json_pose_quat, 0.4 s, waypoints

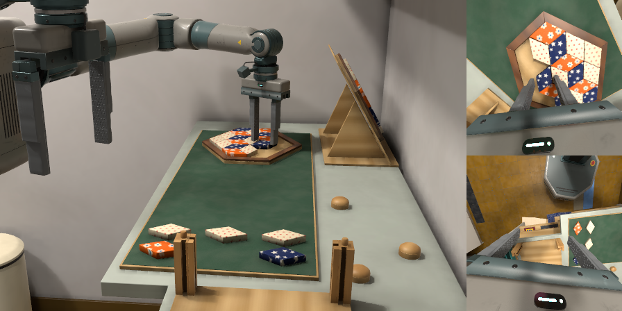R 475 -216 263, 0 0 -100, 0 100 0, 128. L 476 604 44, 0 0 -100, -96 26 0, 52. Base. Camera 940 -812 500, -35 88 -32, 93 37 0
{"right": {"position": [0.475, -0.216, 0.263], "rotation": [0.002, 0.000, -1.000, 0.000], "gripper": 0.128}, "left": {"position": [0.476, 0.604, 0.044], "rotation": [0.000, -0.607, 0.795, 0.000], "gripper": 0.052}, "base": [0.000, 0.000, 0.000]}

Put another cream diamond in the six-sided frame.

{"left": {"position": [0.476, 0.600, 0.054], "rotation": [0.000, -0.605, 0.796, 0.000]}}
